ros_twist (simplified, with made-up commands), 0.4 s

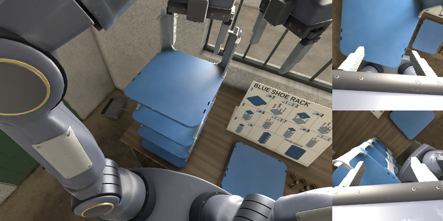R 383 -141 608, 4 -7 -100, -86 -52 0, 94. L 377 25 611, 9 0 -100, -9 -100 -1, 94. Base. Camera 40 15 834, 53 12 -84, 22 -98 0

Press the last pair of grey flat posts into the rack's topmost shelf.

right_twist: {linear: {x: 0.129, y: -0.188, z: -0.152}, angular: {x: 0.11, y: 0.08, z: 0.08}}
right_gripper: {position: 0.094}
left_twist: {linear: {x: -0.027, y: -0.218, z: -0.153}, angular: {x: 0.06, y: 0.13, z: -1.45}}
left_gripper: {position: 0.094}
cmd_vel: {linear: {x: 0.000, y: 0.000}, angular: {z: 0.000}}
